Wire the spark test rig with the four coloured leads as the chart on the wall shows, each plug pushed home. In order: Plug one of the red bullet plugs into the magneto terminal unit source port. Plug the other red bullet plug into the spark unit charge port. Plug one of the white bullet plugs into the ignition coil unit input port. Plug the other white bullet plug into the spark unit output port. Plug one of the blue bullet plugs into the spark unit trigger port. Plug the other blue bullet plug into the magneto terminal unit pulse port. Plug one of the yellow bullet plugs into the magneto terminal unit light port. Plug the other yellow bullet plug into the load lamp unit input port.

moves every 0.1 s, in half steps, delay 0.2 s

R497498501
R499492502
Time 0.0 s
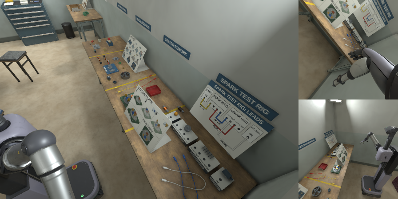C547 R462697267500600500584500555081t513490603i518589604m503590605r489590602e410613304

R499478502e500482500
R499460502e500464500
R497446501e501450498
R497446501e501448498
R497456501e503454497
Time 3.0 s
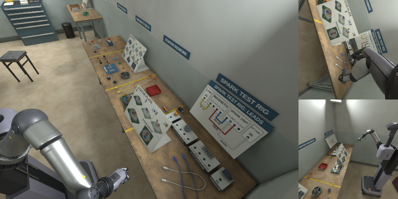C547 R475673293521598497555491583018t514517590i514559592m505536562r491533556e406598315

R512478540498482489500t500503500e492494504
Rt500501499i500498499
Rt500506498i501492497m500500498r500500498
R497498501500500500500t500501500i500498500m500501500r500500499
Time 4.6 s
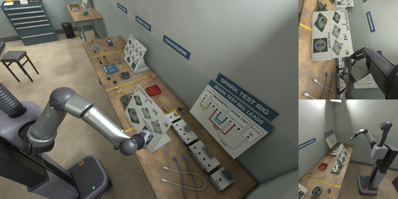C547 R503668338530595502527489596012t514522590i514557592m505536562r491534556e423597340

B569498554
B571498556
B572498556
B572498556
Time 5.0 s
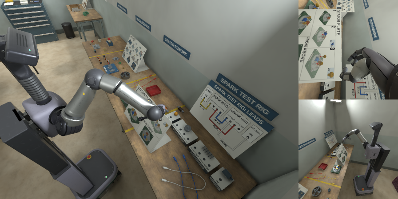C547 R524668382530595507512489599012t514522590i514557592m505536562r491534556e444597370

B571498556
B569498555
B566498552
B563498549
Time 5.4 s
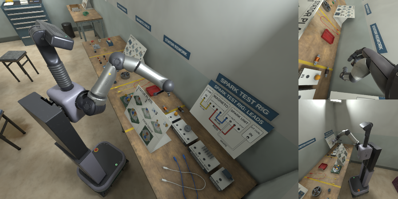C547 R538668431528595511496489599012t514522590i514557592m505536562r491534556e461597407

B558497545
B552497541
B545498536
B538499530
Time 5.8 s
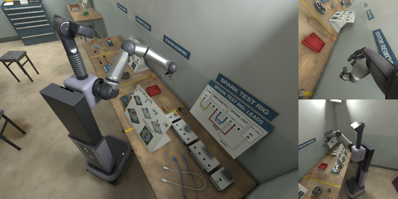C547 R544668475526595515482490598012t514522590i514557592m505536562r491534556e471597441

B531498524
B523498518
B514499511
hold
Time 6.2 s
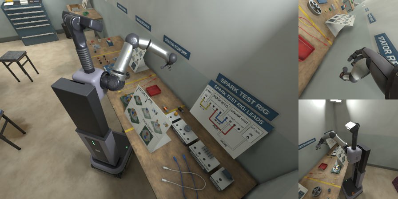C547 R544668501525595517474490596012t514522590i514557592m505536562r491534556e475597463

hold
hold
hold
hold
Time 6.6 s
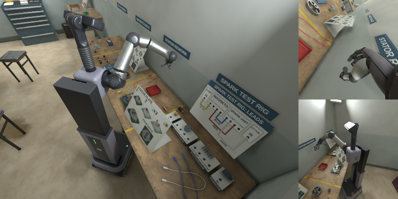C547 R544668504525595518472489596012t514522590i514557592m505536562r491534556e476597467

E498501
R497498499 E481513
E452532
E420554
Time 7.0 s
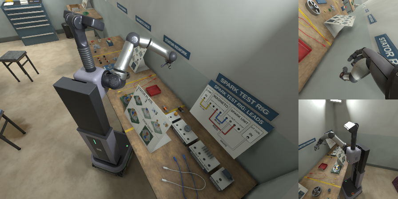C547 R544668505525595518472489596012t514522590i514557592m505536562r491534556e476597467

E399568
E397570
E416557
hold
